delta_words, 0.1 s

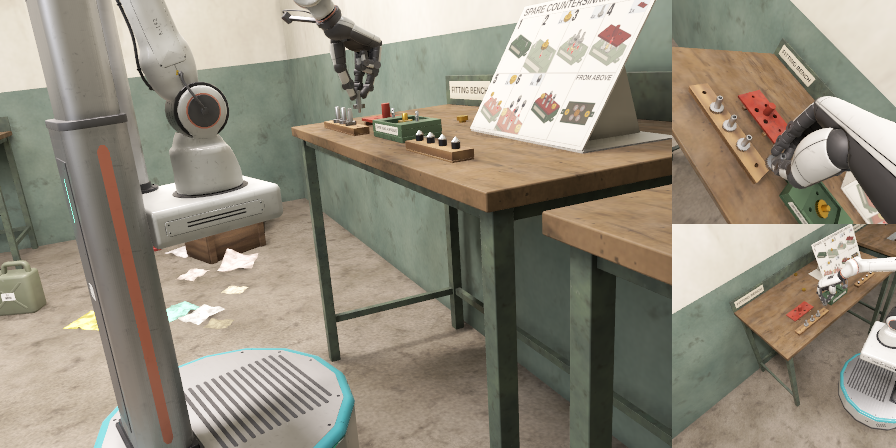R 46 85 1518, 3 100 3, 75 -4 66, 3, tips 21 52 176, 33 75 178, 9 78 178, -14 59 83, -31 58 76. Base. Camera 1058, -3 28 96, 99 11 0

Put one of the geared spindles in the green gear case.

R right 25 up 15 near 30 ccw 4 close 3t501507498i499496498m500497498r499502498l500501498 B500500500
